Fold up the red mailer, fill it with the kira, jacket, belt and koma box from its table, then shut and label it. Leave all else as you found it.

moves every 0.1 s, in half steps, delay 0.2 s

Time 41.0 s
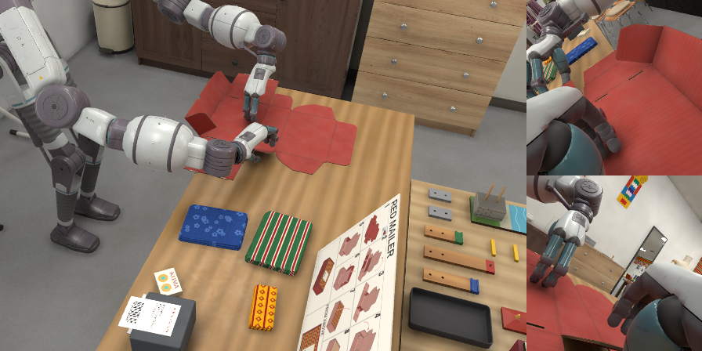C542 R515749561538581545553441562043t522525654i530589655m506590654e377705538 L508755619500600500522500598036t522467652i530412654m506411654e433705714

R524460567492486509500e534474499
R525480577492486509500t500502499e541480514
R527502581494484505500e546488529
R525522580495484504500e546494539
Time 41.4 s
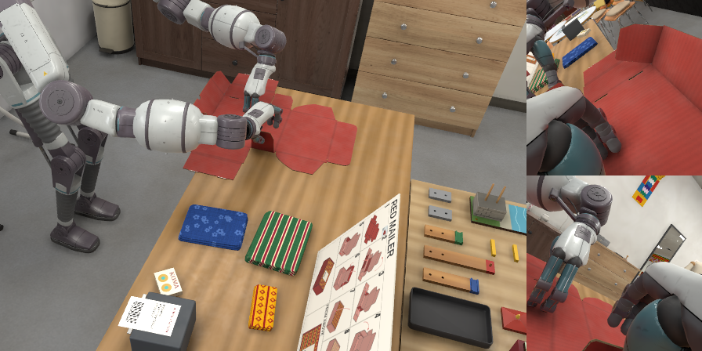C542 R518739574530585542550448569044t521524654i530589655m506590654e381701537 L508755619500600500522500598036t522467652i530412654m506411654e433705714

R523544572498486503500e545498548
R523550559498488503500e542498548
R516552540499490502500t501501500e533500540
R509544526499492502500
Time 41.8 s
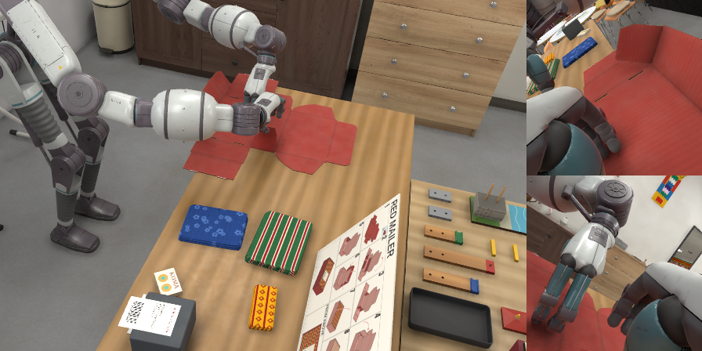C542 R522743589524587542543451576043t521526653i530589655m506590654e390699544 L508755619500600500522500598036t522467652i530412654m506411654e433705714

R508526510
hold
hold
Rt500498501
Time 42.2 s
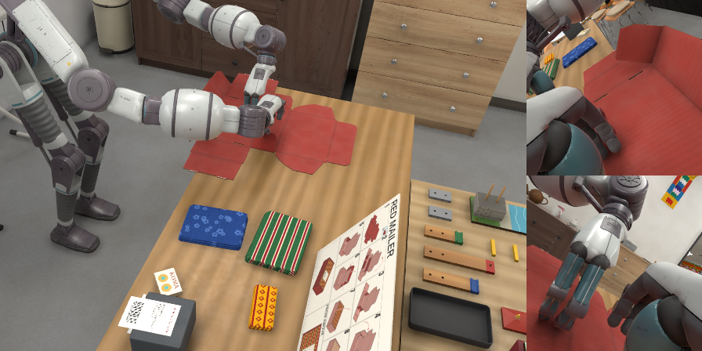C542 R522748594521588542540453578041t522528653i530589655m506590654e395698550 L508755619501600500522500598036t522467652i530413654m506411654e433705714

R506514502
R506510499t500497501
R503504495500500500500
R502494489
R500480483499500502500t500497501
R497468476498500503500
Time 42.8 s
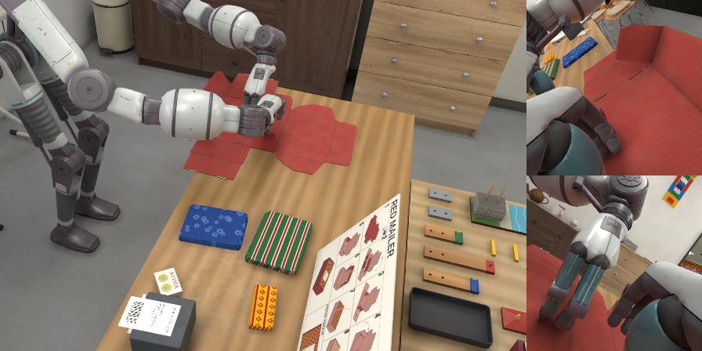C542 R522748594521588542540453579041t521528653i530589655m506590654e395698549 L508755619500600499522500598036t522467652i530412654m506411654e433705714

R495462475498500503500t500498500
R493460475495498504500
R490460476491496506500t500501499 L499546509
R489458480487496508500 L498528511
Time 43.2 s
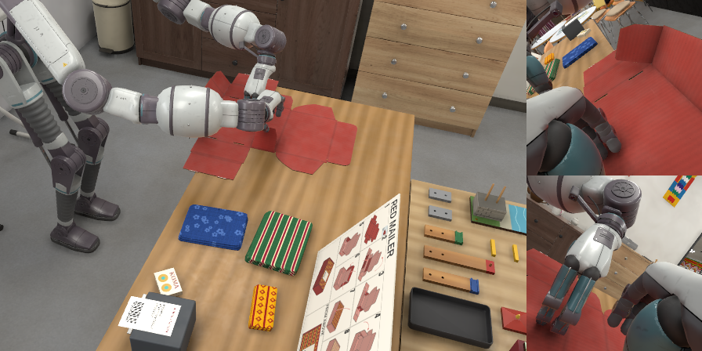C542 R521741590520589540540455580044t521525654i530589655m506590654e393697544 L508755619500600500522500598036t522467652i530412654m506411654e433705714

R486460485484494509500 L494502515
R482462490484492509500t500501500 L491462520
R475468497483492508500e500468471 L485424526497498501500
R470478508483492508500e499472477 L475410536493486500500t500503500m500499500
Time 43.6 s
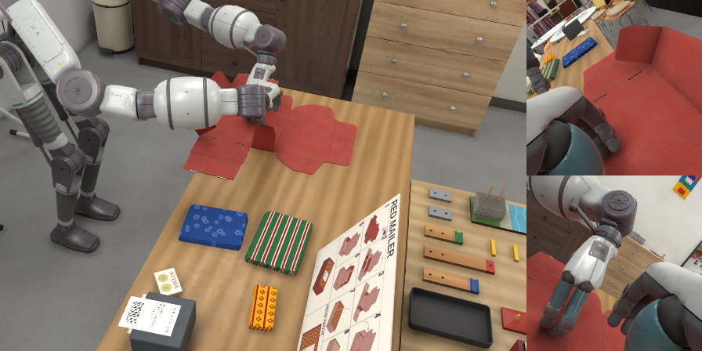C542 R517732585515593533540464584043t521526653i530589655m506590654e392692537 L507754620500600500522500598038t521468653i530411654m506411654e433705716

R467494513483492508500e497482483 L461434546493476500500
R467510523484492509500e498492492 L458464551490468500500
R470514526484494509500 L461480551488464499500
R470518530483494508500 L461492551488462499500
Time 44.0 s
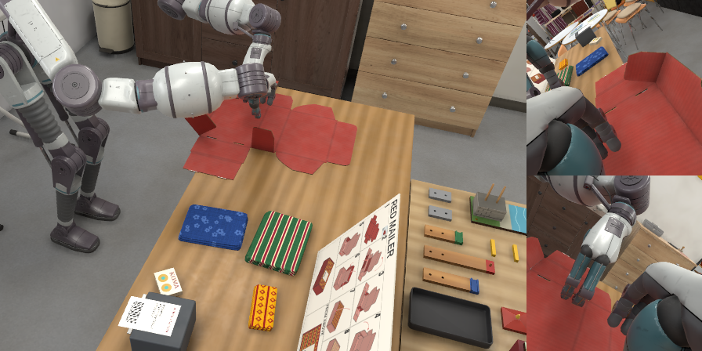C542 R512727586509597522536476590043t521526653i530589655m506590654e392687532 L503738627501600497513503599043t522474653i530411654m506410654e430706727

R467524531483492508500 L459494549488462499500
R466526532484492506500 L459492549487462498500
R467532533485494507500 L459490549487462498500
R475542534488496507500 L459494549488462499500
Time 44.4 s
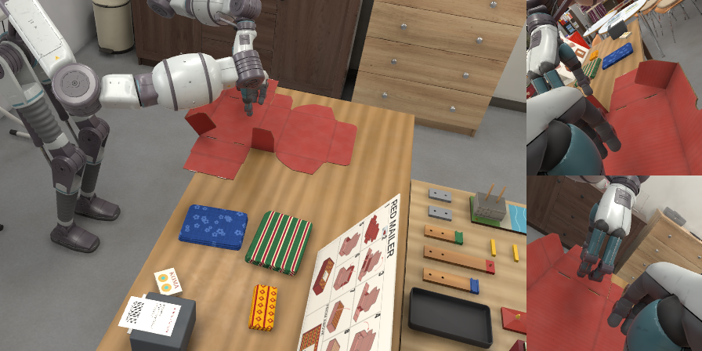C542 R506729591504599510533489594043t521526653i530589655m506590654e392686531 L495734636505599489488511599044t521474653i530411654m506410654e416712743

R482548529492496504500 L460492548489464498500
R491554520 L460492548489464498500
R495554514 L461492546489462498500
R498550511 L459496545489462498500
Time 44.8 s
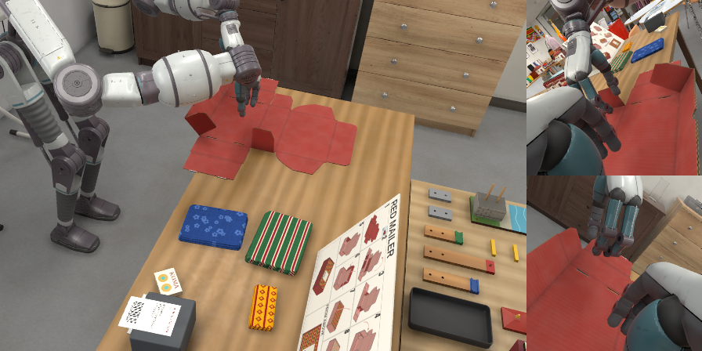C542 R500736597500600501529499596043t521526653i530589655m506590654e392687533 L487731646510598483463520591044t522474653i530411654m506410654e399718755

R499548509 L461504546489462495500e392532513
R498544506 L461514546489464495500e382534502
R501540503 L464526546491464496500
R500534500 L467538545492464494500
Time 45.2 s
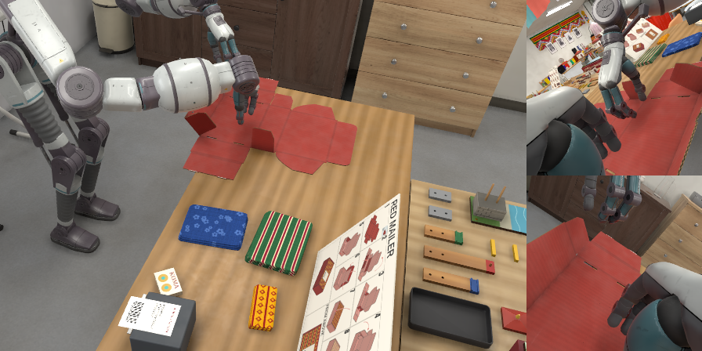C542 R500746599500600501529499596043t521526653i530589655m506590654e391691536 L480729655518596479441528576044t522474653i530411654m506410654e379723760

R499534502 L469548542493466493500
R497528501 L477548533496472495500
R499516502 L486536520498482496500
L494522508
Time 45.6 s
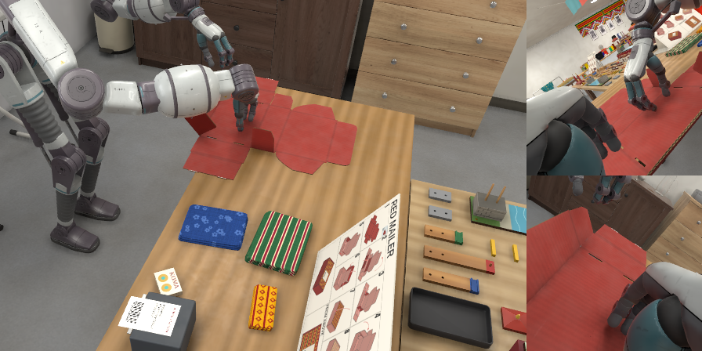C542 R500753600500600501529499596043t521526653i530589655m506590654e391693538 L473735664527593477426536557044t522474653i530411654m506410654e354729757

L498512503501498498500
L500506500
hold
R500508500
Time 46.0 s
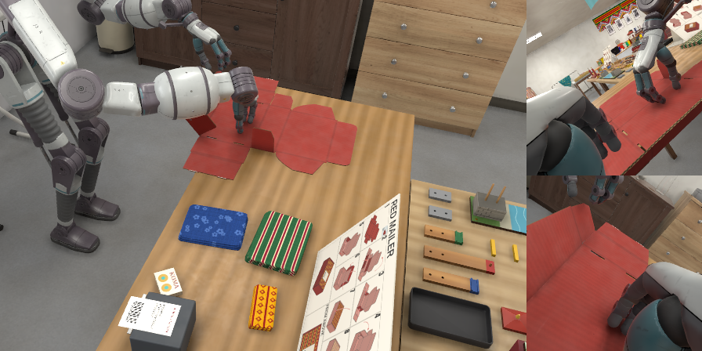C542 R500754600500600501529499596043t522526653i530589655m506590654e391694538 L471739667531593478422538550044t522474653i530411654m506410654e345730754

R500512500i500501500
R500518500
R500524500
R500530500
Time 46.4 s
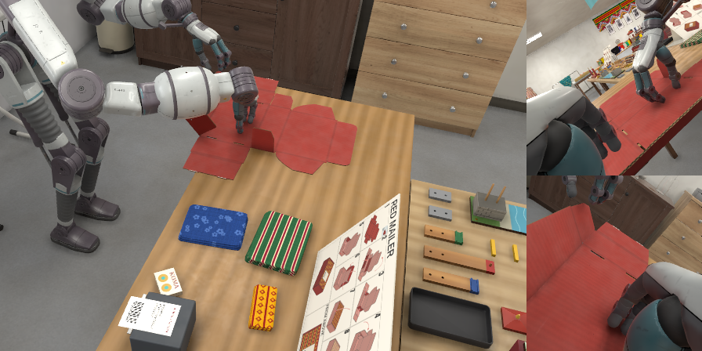C542 R500754600500600501529499596043t522526653i530589655m506590654e391694538 L471740667531593479422538550044t522474653i530411654m506410654e345731754

R498536499
R498540499
Rt499502500
Ri500503501
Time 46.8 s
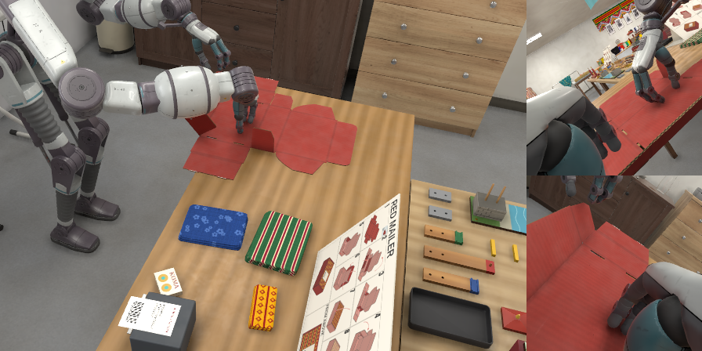C542 R500754600500600500529500596044t522525653i530589654m506590654e391694539 L471740667531593479422538550044t522474653i530411654m506410654e344731754

Ri500502500
Rt500506500i500499500m500499500
R498542496t500509499i500496500m500498500 L509504497
R498544496t500511499i500495500m500497500 L520518492
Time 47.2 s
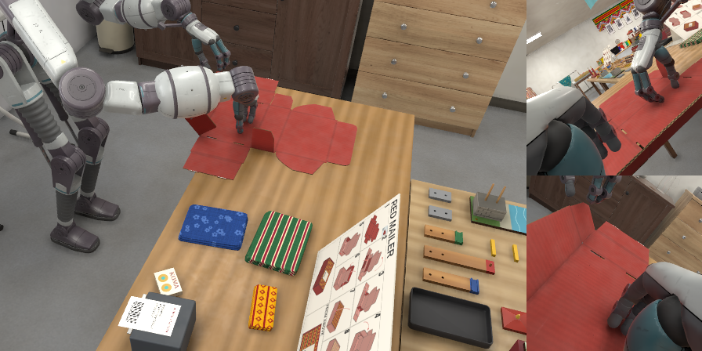C542 R500754600500600500529500596044t522524653i530588654m506589654e391694539 L470740667531593479422538550044t522474653i530411654m506410654e344731754

R498546496 L536534486502500501500
Rt500510499i500496500m500499500 L554550479
Rt500508499i500497500m500501500 L567548473503502502500
Rt500506500i500498500 L578520471505508503500
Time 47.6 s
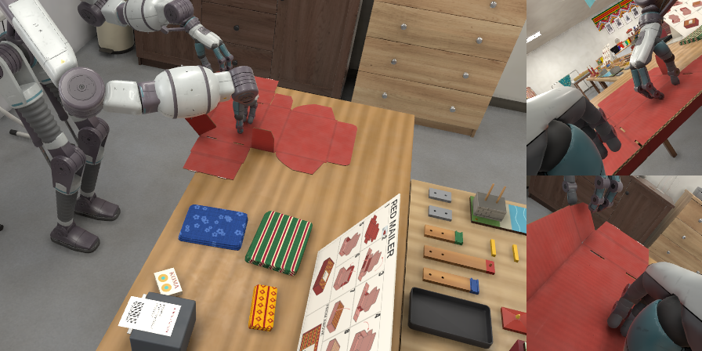C542 R500754600500600500529500596042t522524653i530588654m506587654e392694539 L474744665531593479422537550044t522474653i530411654m506410654e346731752

Rt500505500i500499500m500502500 L583490467505516506500
L580480461508524510500
Rt500504500 L571486449509532511500t500499500e641468502
Rt500505499 L557488437511536512500
